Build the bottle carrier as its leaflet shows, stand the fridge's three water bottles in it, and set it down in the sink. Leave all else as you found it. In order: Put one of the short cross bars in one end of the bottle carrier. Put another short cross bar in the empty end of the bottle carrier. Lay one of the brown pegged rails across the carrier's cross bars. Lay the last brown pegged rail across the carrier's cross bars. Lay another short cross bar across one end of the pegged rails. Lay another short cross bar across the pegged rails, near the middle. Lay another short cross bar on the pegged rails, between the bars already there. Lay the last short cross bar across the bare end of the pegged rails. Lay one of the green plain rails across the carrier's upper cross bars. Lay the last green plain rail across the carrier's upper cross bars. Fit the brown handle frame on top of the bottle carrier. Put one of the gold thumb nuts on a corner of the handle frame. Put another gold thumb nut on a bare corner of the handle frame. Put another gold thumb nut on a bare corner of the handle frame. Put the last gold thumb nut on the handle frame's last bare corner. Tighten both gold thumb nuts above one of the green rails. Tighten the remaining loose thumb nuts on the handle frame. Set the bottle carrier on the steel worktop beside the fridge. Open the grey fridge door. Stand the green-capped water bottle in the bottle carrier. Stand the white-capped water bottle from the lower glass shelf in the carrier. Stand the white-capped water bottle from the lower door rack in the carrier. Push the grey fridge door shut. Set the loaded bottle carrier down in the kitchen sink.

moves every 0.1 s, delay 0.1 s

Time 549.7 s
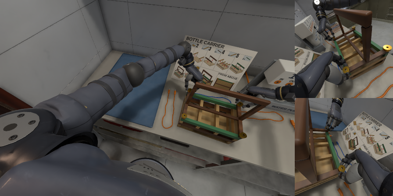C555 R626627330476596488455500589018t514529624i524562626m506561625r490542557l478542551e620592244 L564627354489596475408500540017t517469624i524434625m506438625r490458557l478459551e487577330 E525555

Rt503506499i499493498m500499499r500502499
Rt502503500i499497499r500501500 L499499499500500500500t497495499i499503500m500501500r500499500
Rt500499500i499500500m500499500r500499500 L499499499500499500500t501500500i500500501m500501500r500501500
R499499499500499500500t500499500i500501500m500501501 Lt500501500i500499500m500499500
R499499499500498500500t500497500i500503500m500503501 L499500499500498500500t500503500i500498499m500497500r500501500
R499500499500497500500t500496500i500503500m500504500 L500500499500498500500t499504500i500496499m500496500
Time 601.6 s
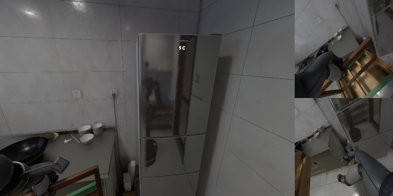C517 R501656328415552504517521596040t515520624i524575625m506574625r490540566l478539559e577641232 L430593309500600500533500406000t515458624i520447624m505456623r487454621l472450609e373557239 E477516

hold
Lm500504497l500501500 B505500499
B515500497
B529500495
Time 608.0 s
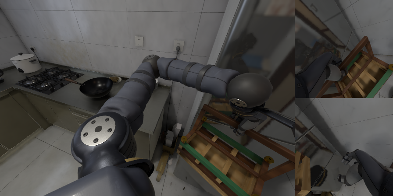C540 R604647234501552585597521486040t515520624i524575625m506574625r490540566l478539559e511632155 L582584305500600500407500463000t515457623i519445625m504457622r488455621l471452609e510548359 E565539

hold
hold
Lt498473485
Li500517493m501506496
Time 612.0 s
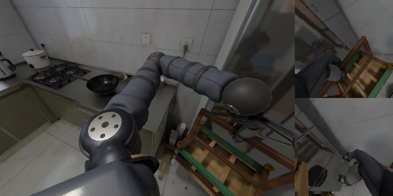C540 R604646231503552585596521483040t515520624i524575625m506574625r490540566l478539559e509632155 L574584298500600500406500466000t514457623i516445624m504457621r488455621l472454608e511548359 E567540

Lt497473486i503517493m500504498r500503498l502502499
hold
hold
Li503516493r501501499l500502499
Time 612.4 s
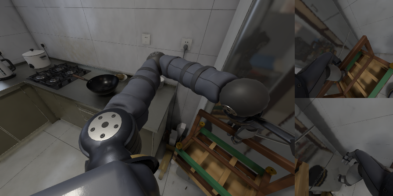C540 R604646231503552585596521483040t515520624i524575625m506574625r490540566l478539559e509632155 L573584297500600500406500466000t515457623i517446624m506456622r488456620l472453608e511548359 E567540

hold
hold
Lt495472485m499504498
Li499514494r500501499l500503499 B500500501
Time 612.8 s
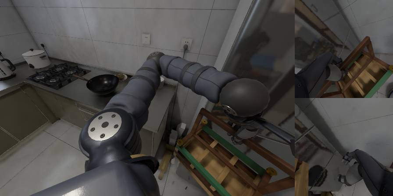C540 R604646231503552585596521483040t515520624i524575625m506574625r490540566l478539559e509632154 L573584297500600500406500466000t516458624i521446624m506456622r489455620l472452608e511548359 E567540

B500500503
B501500505
B501500508
B501500509
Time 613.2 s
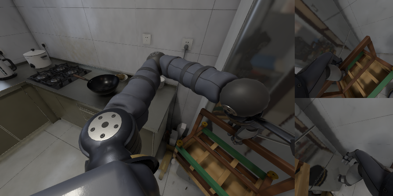C540 R604646231503552585596521483040t515520624i524575625m506574625r490540566l478539559e509632155 L573584297500600500406500466000t516457623i521446625m505456622r488454620l472451609e511548359 E567540

B501500511
B501500512
B501500514
B502500514
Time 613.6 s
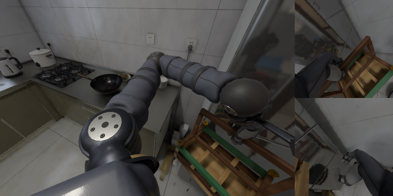C540 R604646231503552585596521483040t515520624i524575625m506574625r490540566l478539559e509632155 L573584297500600500406500466000t516457623i521446625m505456622r488454620l472451609e511548359 E567540

B502500515
B502500516
B502500517
B502500518
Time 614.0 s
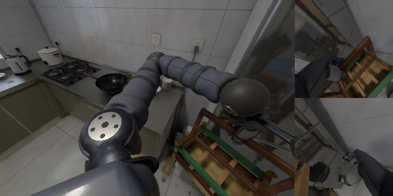C540 R604646231503552585596521483040t515520624i524575625m506574625r490540566l478539559e509632155 L573584297500600500406500466000t516457623i521446625m505456622r488454620l472451609e511548359 E567540

Lm500505497 B502500518
B502500518
B502500518
B502500517
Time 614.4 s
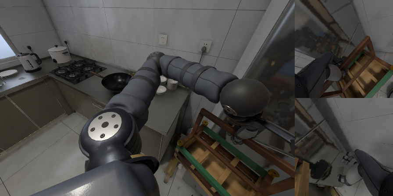C540 R604646231503552585596521483040t515520624i524575625m506574625r490540566l478539559e509632155 L573584297500600500406500466000t516457623i521446625m504457622r488454620l472451609e511548359 E567540

B502500517
B501500516
Lt495472486m501505497r500501500l500503499 B501500515
B501500514
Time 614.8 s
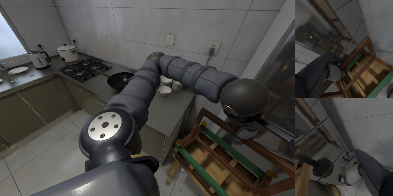C540 R604646231503552585596521483040t515520624i524575625m506574625r490540566l478539559e509632155 L573584297500600500406500466000t516457623i521446625m504457622r488454620l472451609e511548359 E567540

B502500513
Lt494471485m498503498r500502499 B502500511
B501500509
B501500508
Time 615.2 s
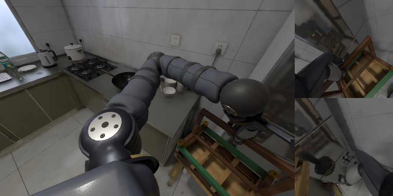C540 R604646231503552585596521483040t515520624i524575625m506574625r490540566l478539559e509632155 L573584297500600500406500466000t516458624i522446625m506456622r488454621l472451609e511548359 E567540

Lm501506497 B501500507
B500500505
hold
Lt495472485m502506496
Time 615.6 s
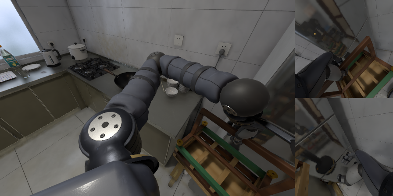C540 R604646231503552585596521483040t515520624i524575625m506574625r490540566l478539559e509632155 L573584297500600500406500466000t516457624i521446625m504457622r488454620l471451609e511548359 E567540

B501500500
B501500501
hold
B500500502
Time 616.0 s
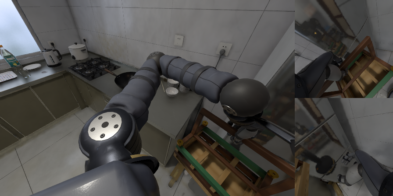C540 R604646231503552585596521483040t515520624i524575625m506574625r490540566l478539559e509632155 L573584297500600500406500466000t516457624i521446625m504457622r488454620l471451609e511548359 E567540

B500500503
B500500504
B500500505
B501500505
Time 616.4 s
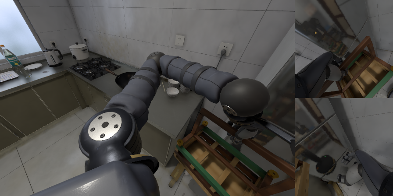C540 R604646231503552585596521483040t515520624i524575625m506574625r490540566l478539559e509632155 L573584297500600500406500466000t516457624i521446625m504457622r488454620l471451609e511548359 E567540

B501500505
B501500506
B500500506
Lm502507495l501504498 B500500507
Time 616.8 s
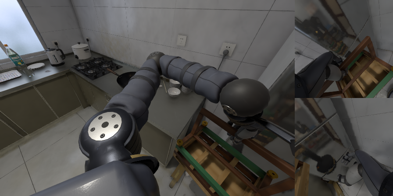C540 R604646231503552585596521483040t515520624i524575625m506574625r490540566l478539559e509632155 L573584297500600500406500466000t516457624i521446625m504457622r488454620l471451609e511548359 E567540

B501500507
B501500508
Lm501506496r501502499 B501500508
B501500508
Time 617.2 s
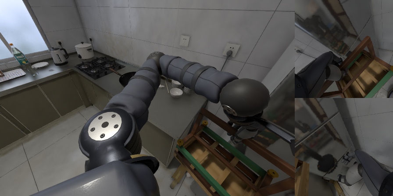C540 R604646231503552585596521483040t515520624i524575625m506574625r490540566l478539559e509632155 L573584297500600500406500466000t516457624i521446625m504457621r488454620l472451608e511548359 E567540

B501500508
Lt494472485m500504497l501504499 B501500508
B501500509
B501500509
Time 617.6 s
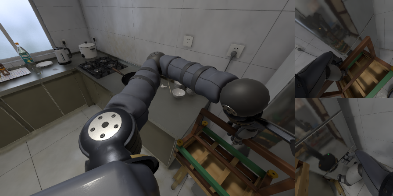C540 R604646231503552585596521483040t515520624i524575625m506574625r490540566l478539559e509632155 L573584297500600500406500466000t516457624i521446625m505457622r488454620l472451609e511548359 E567540

B501500509
Lm500504498 B501500509
B501500509
B501500509
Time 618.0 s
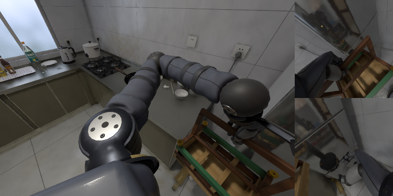C540 R604646231503552585596521483040t515520624i524575625m506574625r490540566l478539559e509632155 L573584297500600500406500466000t516457624i521446625m505456622r488454620l472451609e511548359 E567540

Lm499503499l502504498 B501500509
B501500509
Lm499504498 B501500509
Lm500506496 B501500509
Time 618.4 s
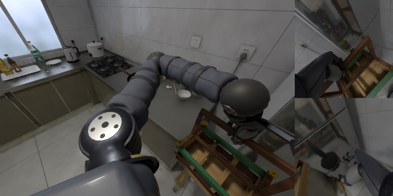C540 R604646231503552585596521483040t515520624i524575625m506574625r490540566l478539559e509632155 L573584297500600500406500466000t516457624i522446625m505456622r488454620l472452609e511548359 E567540

B501500509
B501500508
Lm500504498 B501500508
B501500508
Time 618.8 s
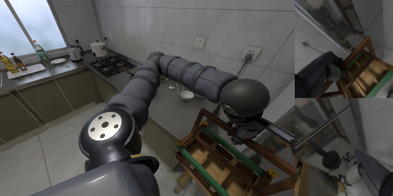C540 R604646231503552585596521483040t515520624i524575625m506574625r490540566l478539559e509632155 L573584297500600500406500466000t516458624i522446625m505457622r488455620l472452609e511548359 E567540

B500500507
Lm499503498 B500500507
B501500506
B501500506
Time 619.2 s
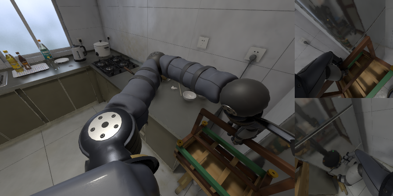C540 R604646231503552585596521483040t515520624i524575625m506574625r490540566l478539559e509632155 L573584297500600500406500466000t516458624i522446625m506456622r488455620l472452609e511548359 E567540

Lm500506496l503504498 B501500505
B500500505
B500500505
B500500504
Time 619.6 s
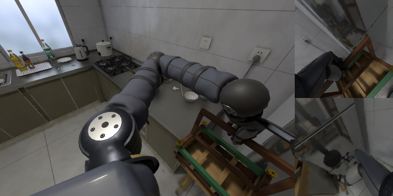C540 R604646231503552585596521483040t515520624i524575625m506574625r490540566l478539559e509632154 L573584297500600500406499466000t516457624i522446625m505457622r488455620l472452608e511548359 E567540

B501500503
B501500503
hold
hold
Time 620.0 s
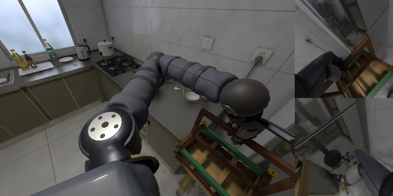C540 R604646231503552585596521483040t515520624i524575625m506574625r490540566l478539559e509632155 L573584297500600500406500466000t516458624i522446625m505457622r488455620l472452608e511548359 E567540

B500500501
B500500504
B501500516
B504500533
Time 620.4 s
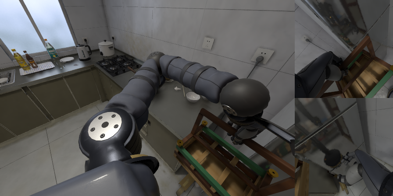C540 R604646231503552585596521483040t515520624i524575625m506574625r490540566l478539559e509632155 L573584297500600500406500466000t516458624i522446625m505457622r488455620l472452608e511548359 E567540

R499499501 L498495501 B506500549
B506500553
B505500547
B503500530
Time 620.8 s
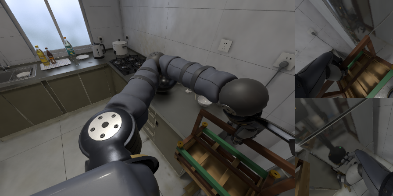C540 R604646231503552585596521483040t515520624i524575625m506574625r490540566l478539559e508632155 L573584297500600500406500466000t516457624i522446625m505457622r488454620l472452609e511548359 E567540

hold
R499500496 L500493494
L501494495
R500500498
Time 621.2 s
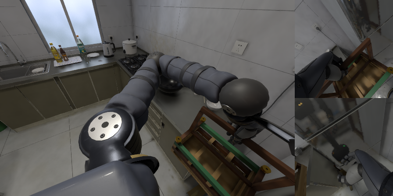C540 R604646231503552585596521483040t515520624i524575625m506574625r490540566l478539559e509632155 L573584297499600500406500466000t516457624i521446625m505457622r488456620l472452608e511547359 E567540

hold
hold
Lm500505497r501503498l504503498
hold
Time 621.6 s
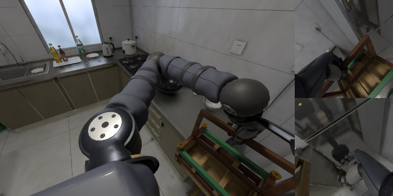C540 R604646231503552585596521483040t515520624i524575625m506574625r490540566l478539559e509632154 L573584297500600499406500466000t516457624i522446625m505457622r488454621l471452608e511548359 E567540

hold
Li498516493m501507495r500501499l504503499
L499495499
hold
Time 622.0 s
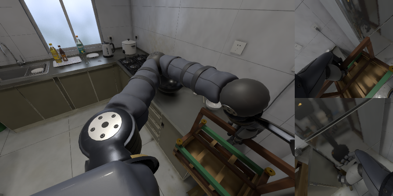C540 R604646231503552585596521483040t515520624i524575625m506574625r490540566l478539559e509632155 L573584297500600500406500466000t515457624i521446625m504457621r489455620l472452608e511548359 E567540

hold
hold
hold
hold
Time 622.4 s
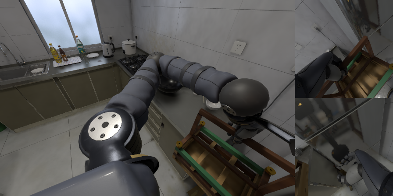C540 R604646231503552585596521483040t515520624i524575625m506574625r490540566l478539559e509632155 L573584297500600500406500466000t515457623i519445625m504457621r488455620l472453608e511548359 E567540

hold
Ll502502499
hold
hold
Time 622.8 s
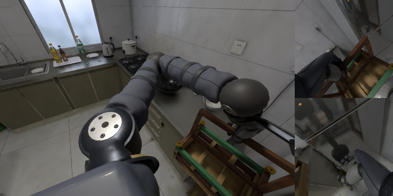C540 R604646231503552585596521483040t515520624i524575625m506574625r490540566l478539559e509632155 L573584297500600500406500466000t515457623i518446625m504457621r488455619l472453608e511548359 E567540

hold
hold
Ll501503499
hold
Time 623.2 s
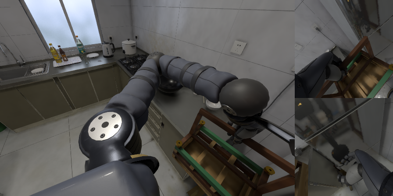C540 R604646231503552585596521483040t515520624i524575625m506574625r490540566l478539559e509632155 L573584297500600500406500466000t515457623i518445625m504457621r488455620l472453608e511548359 E567540

hold
hold
hold
hold
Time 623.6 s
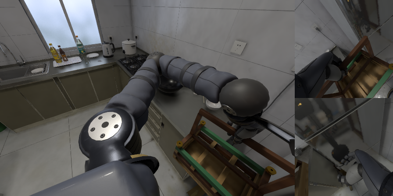C540 R604646231503552585596521483040t515520624i524575625m506574625r490540566l478539559e509632155 L573584297500600500406500466000t515457623i518446625m504457621r488455620l472453609e511548359 E567540

hold
hold
hold
hold
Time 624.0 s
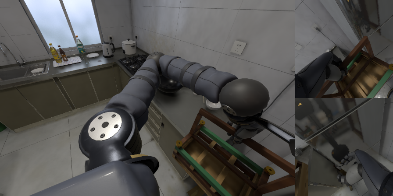C540 R604646231503552585596521483040t515520624i524575625m506574625r490540566l478539559e509632155 L573584297500600500406500466000t515457623i518446625m504457621r488455620l472453609e511548359 E567540

Lm501506496r500502499l500502499
hold
L499495500
L501496504500497500500
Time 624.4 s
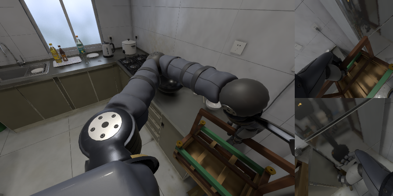C540 R604646231503552585596521483040t515520624i524575625m506574625r490540566l478539559e509632155 L573584297500600500406500466000t515457623i518445625m504457621r488455620l471452608e511548359 E567540

L503497509500494500500m501507495
L508500519501489500500
L512502529501484500500
L515504538501480500500m500506497r501503499
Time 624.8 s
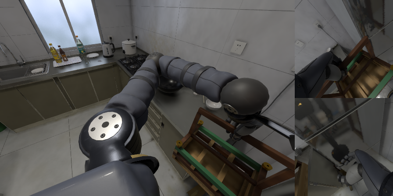C540 R604646231503552585596521483040t515520624i524575625m506574625r490540566l478539559e509632155 L575585302499600500409499458000t515457623i518446625m505457621r488455620l471452609e510549360 E567540

L517505542501478499500
L517506543501477499500m500504498r501503498
L517506542501476499500m499502499
L518505542500476500500
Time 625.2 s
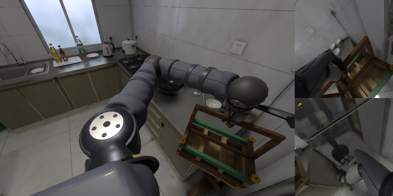C540 R604646231503552585596521483040t515520624i524575625m506574625r490540566l478539559e509632154 L582590319500600500426500432000t516457623i519446625m506456622r488455620l472452608e508552360 E567540

L518504541500477500500m499504498e505501499
L517505541501477500500m500506496r500502499e509500497
L517504541501477499500m501508495e512503496
L518504542501477499500e514503495
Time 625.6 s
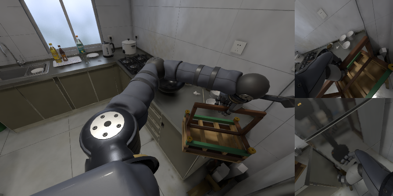C540 R604646231503552585596521483040t515520624i524575625m506574625r490540566l478539559e509632154 L590594338499600499454499411000t515457623i518445625m504456622r488455619l471452608e511553360 E567540

L518504542501477500500e517501493
L518505542501477500500e519502492
L518504542501477499500e522502490
L518504541501477499500e525501487
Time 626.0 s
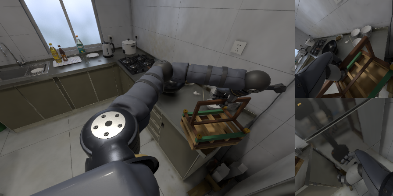C540 R604646231503552585596521483040t515520624i524575625m506574625r490540566l478539559e509632154 L598599357500600499486499401000t515457623i518445625m504457622r488455620l471452609e518555357 E567540

L517504541501477500500e529500484
L517504540501477500500e532500480
L517506537501479500500e535502475
L513511527501484500500e531505476
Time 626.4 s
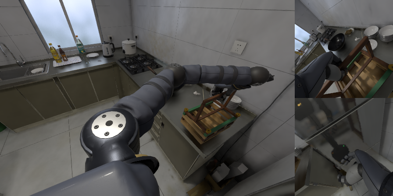C540 R604646231504552585596521483040t515520624i524575625m506574625r490540566l478539559e509632154 L606604375500600499521499402000t515457623i518445625m504457622r488455620l471452609e530556350 E567540

Re500498500 L508515517501490499500e522508481
L503513507502495499500e513509489
L499507501e505506496
L498501498r501503498l499502499e501500500
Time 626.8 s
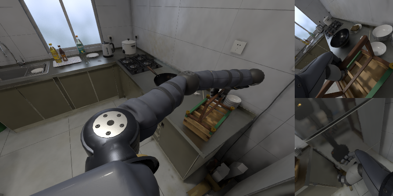C540 R604647231503552585596521483040t515520624i524575625m506574625r490540566l478539559e508632154 L609613385500600500538500407000t515457623i518445625m504457622r488455620l471452609e539561342 E567540

Le500498501
hold
hold
L499492498500500500500
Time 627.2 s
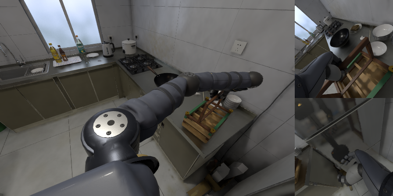C540 R604646231503552585596521483040t515520624i524575625m506574625r490540566l478539559e509632154 L610614385500600501537501407000t515457623i518445625m504457622r488455619l471452608e539561342 E567540

hold
hold
hold
L498495497
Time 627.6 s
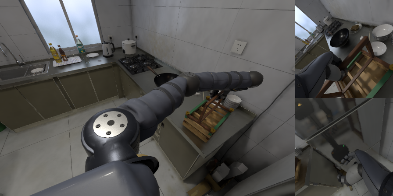C540 R604646231503552585596521483040t515520624i524575625m506574625r490540566l478539559e509632154 L610614385500600501537500407000t515457623i518445625m504457622r488455619l471451608e540561342 E567540

L498497498
L499499498
L499499498
L499499498
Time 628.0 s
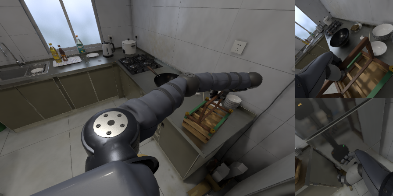C540 R604646231503552585596521483040t515520624i524575625m506574625r490540566l478539559e509632154 L610615385500600501537500407000t515457623i518445625m504457622r488455619l471451608e540562342 E567540

L498499498
L498499498
L498499498
L499499498i501517493r500501499l500503499
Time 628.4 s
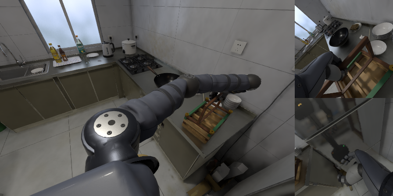C540 R604646231503552585596521483040t515520624i524575625m506574625r490540566l478539559e509632154 L610618385500600501537500407000t515457623i518445625m504457622r488455619l471451608e540563342 E567540

L500500497
L499502497499500501500
L499494498500500500500t496474486i503519491
L499494498500500500500
